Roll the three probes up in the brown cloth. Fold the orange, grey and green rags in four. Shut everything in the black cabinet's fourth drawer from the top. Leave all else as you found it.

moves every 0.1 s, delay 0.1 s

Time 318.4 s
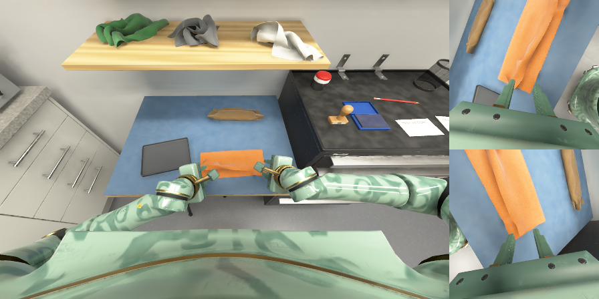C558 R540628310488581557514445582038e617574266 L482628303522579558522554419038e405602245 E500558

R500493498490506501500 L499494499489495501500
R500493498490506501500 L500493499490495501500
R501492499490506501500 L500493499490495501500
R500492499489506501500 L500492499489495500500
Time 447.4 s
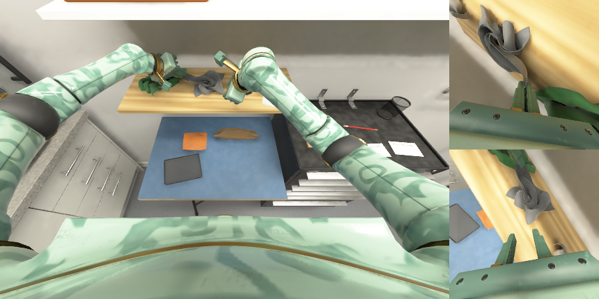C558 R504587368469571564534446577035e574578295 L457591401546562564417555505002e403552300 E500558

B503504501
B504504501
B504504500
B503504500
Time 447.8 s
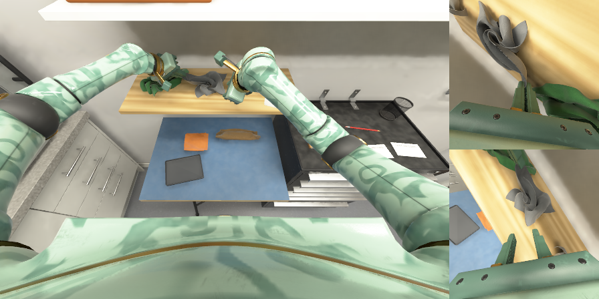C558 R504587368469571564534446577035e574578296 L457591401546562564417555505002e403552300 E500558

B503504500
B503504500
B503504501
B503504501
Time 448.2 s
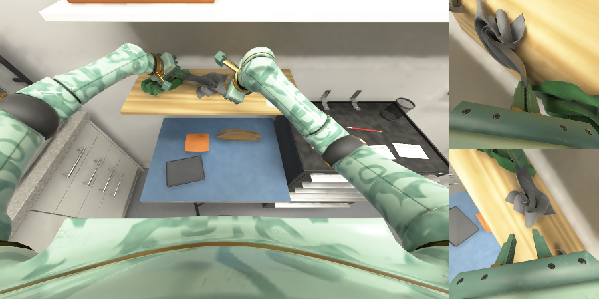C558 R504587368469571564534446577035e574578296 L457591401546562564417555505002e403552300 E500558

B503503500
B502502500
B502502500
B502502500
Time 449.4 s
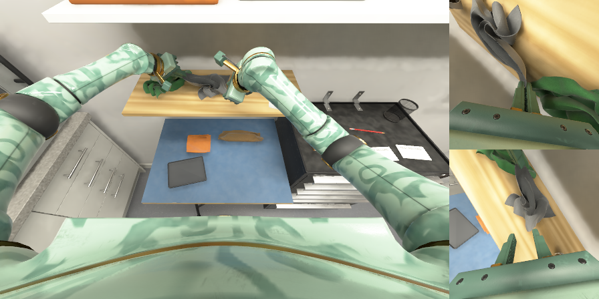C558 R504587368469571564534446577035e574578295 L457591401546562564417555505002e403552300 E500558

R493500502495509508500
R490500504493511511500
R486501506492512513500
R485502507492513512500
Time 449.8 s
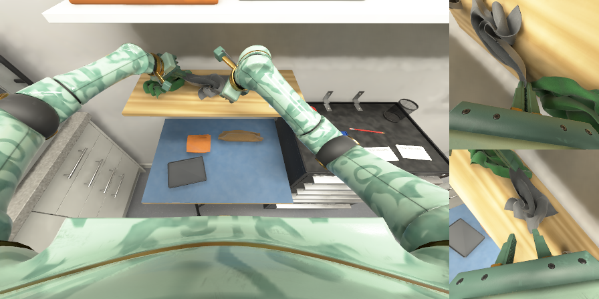C558 R501587369469572562549456575035e570579296 L457591401545562564417555505002e403552300 E500558

R483502508492513512500
R482502508493513512500
R480503509493513512500
R479504511493512511500
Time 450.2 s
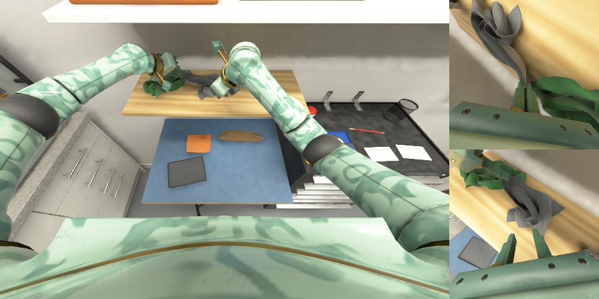C558 R494588373467573560569475568035e561579297 L457591401545562564417555505002e403552300 E500558

R476507513493513509500
R474509514493513509500
R476508512494510507500
R482507510496507505500
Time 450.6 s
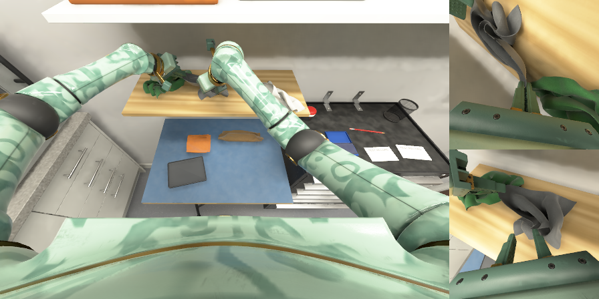C558 R484591378467575558583494555035e549575298 L457591401545562564417555505002e403552300 E500558

R491504505498504503500
hold
hold
hold
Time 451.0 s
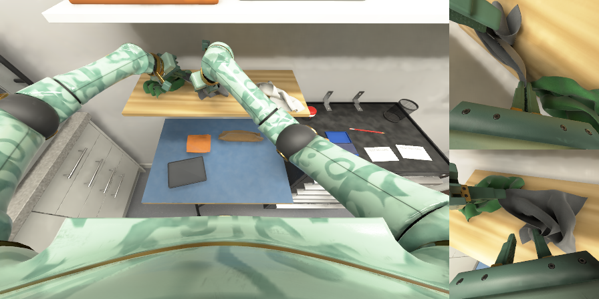C558 R479594381468576557587500549035e543572298 L457591401546562564417555505002e403552300 E500558

R499502497501500500496
R499505495501500499493
R499509494
R498511495501500499500
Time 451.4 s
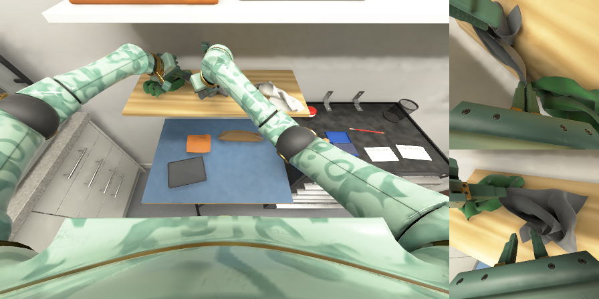C558 R479595380468575557587499549028e544573298 L457591401546562564417555505002e403552300 E500558

R497512498
R496511501
R497508504
R498505505
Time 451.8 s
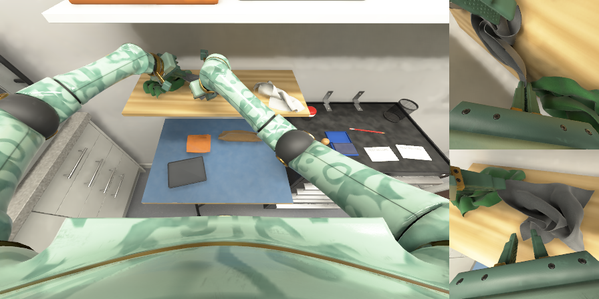C558 R478600379469575558587498549028e543575297 L457591401545562564417555505002e403552300 E500558

R499503503
hold
hold
hold
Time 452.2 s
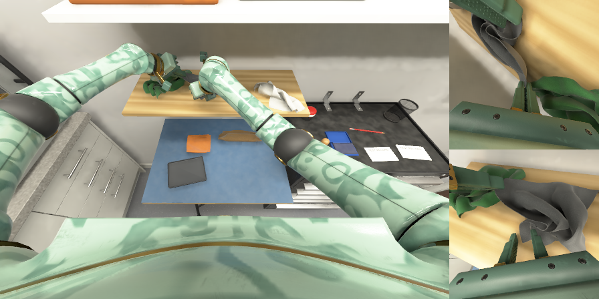C558 R477601381469575558587498549028e542574297 L457591401546562564417555505002e403552300 E500558

hold
R500501499
R500502499
R500502500
R500502500
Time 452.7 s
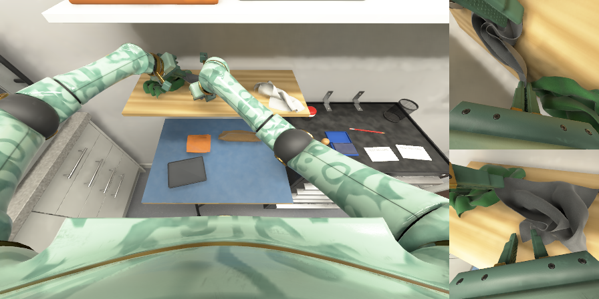C558 R477602381469575558587498549028e542575297 L457591401546562564417555505002e403552300 E500558

R500502499
R501502499
R501502500
R500502500
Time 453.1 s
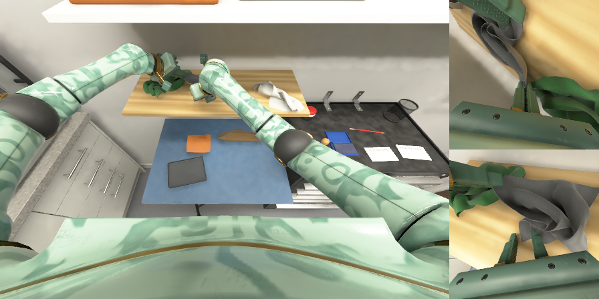C558 R477603381469575558587498549028e542575297 L457591401546562564417555505002e403552300 E500558

R500502499
R500503499
hold
R500502500500500500497
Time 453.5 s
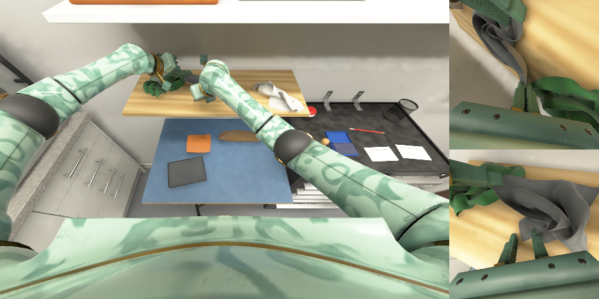C558 R477603381469575558587498549028e542575297 L457591401546562564417555505002e403552300 E500558

hold
R500502499499500500500
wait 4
R500499500
hold
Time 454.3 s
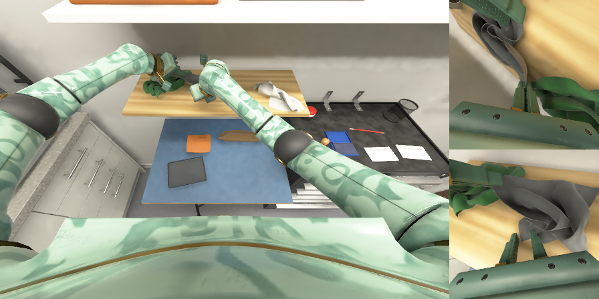C558 R477603381469575559587497549025e542575297 L457591401546562564417555505002e403552300 E500558

R499498501
R498497502
R498498503
R498500503
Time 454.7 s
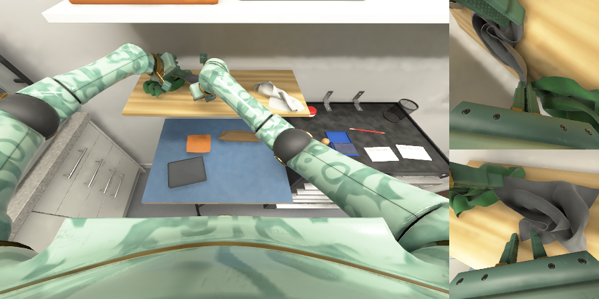C558 R477603381469575558587498549025e542574297 L457591401546562564417555505002e403552300 E500558

R498501502
R499502501
hold
hold
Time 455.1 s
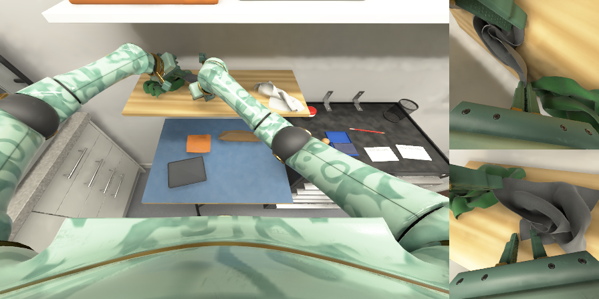C558 R476603383469575558587498549025e541573297 L457591401546562564417555505002e403552300 E500558

hold
hold
R500501499
hold
R500502500
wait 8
R501502500499500500496
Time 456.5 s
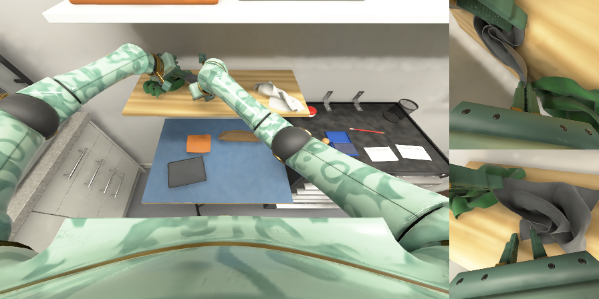C558 R476603383469575558587498549025e541573298 L457591401546562564417555505002e403552300 E500558

hold
R502502500499500500496
R502502501
R503502501499500500495
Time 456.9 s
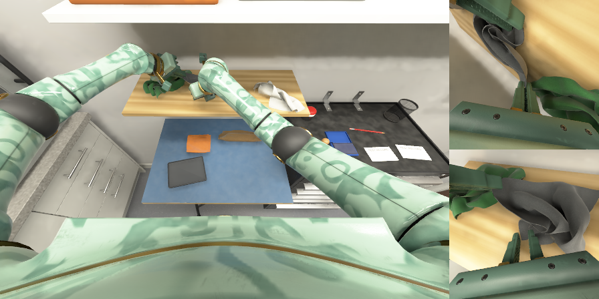C558 R476603383469575558587498550018e541573298 L457591401546562564417555505002e403552300 E500558

R503502501
R503502501500500499494
R504502502500500499494
R503502501500500500495
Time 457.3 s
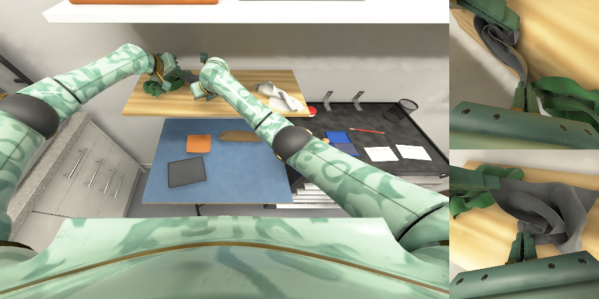C558 R477603383469575558587497550004e541573298 L457591401546562564417555505002e403552300 E500558

R502502501
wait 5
R502503500
hold
hold
hold
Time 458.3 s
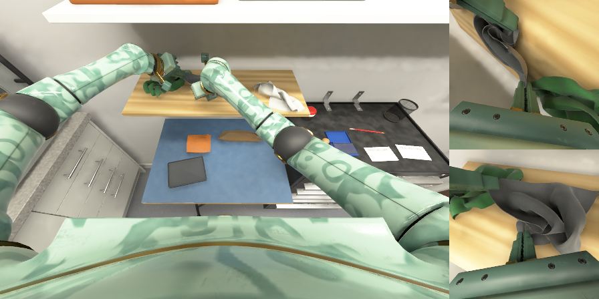C558 R478603384469575558587498550002e542573298 L457591401546562564417555505002e403552300 E500558

R501502501
hold
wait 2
R505498497501499500500 L500499498500498500500
R508493494502498500500 L500498495500496500500
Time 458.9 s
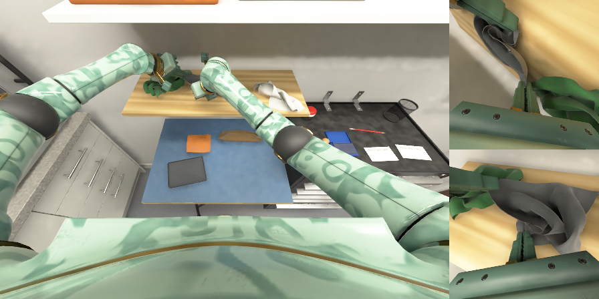C558 R478603384469575558587498550002e542573298 L457591401546562564417555505002e403552300 E500558

R511486491504496500500 L501496490501494499500
R513483488506495499500 L501494487501492498500
R515483487506494497500 L501494485499490497500
R515485487505494495500 L502495484497489495500
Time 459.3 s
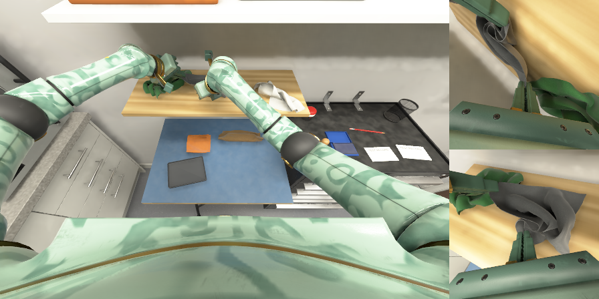C558 R482598380466572561584494554002e548578296 L457590397541561568417556499002e398550297 E500558

R515487488505495494500 L503495484496488493500
R515488488505495494500 L503495484497488493500
R514488488505495494500 L504495482497488493500
R514489488505495494500 L505495482497488493500
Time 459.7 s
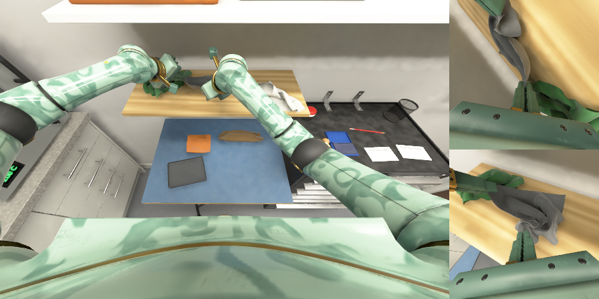C558 R488593375467570564579483559002e556581294 L458588391534561572424563483002e394551295 E500558

R514490488505495494500 L505495482497488493500
R514491488505495494500 L505495482496488493500
R514491487505495494500 L505494481496489492500
R515491486504495494500 L505495480497489492500
